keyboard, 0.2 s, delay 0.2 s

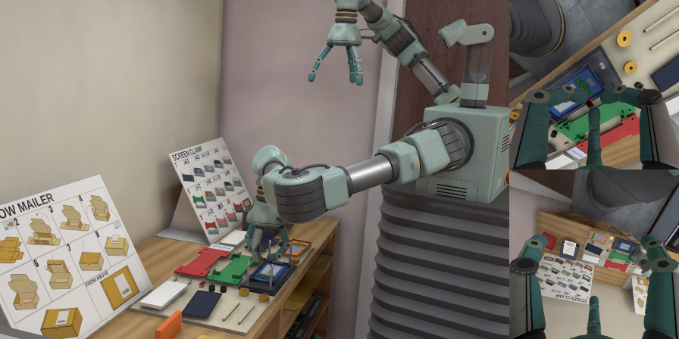R 244 65 1636, 0 100 0, -53 0 -85, 142, tips 0 -82 147, 71 41 147, -71 41 147. L 46 504 1355, -4 100 -8, -39 -9 -92, 21, tips 0 18 132, 17 -9 132, -16 -9 132. Base. Camera 577, 1 20 98, 100 -6 0

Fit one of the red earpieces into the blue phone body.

R> w1 L> f9 x2
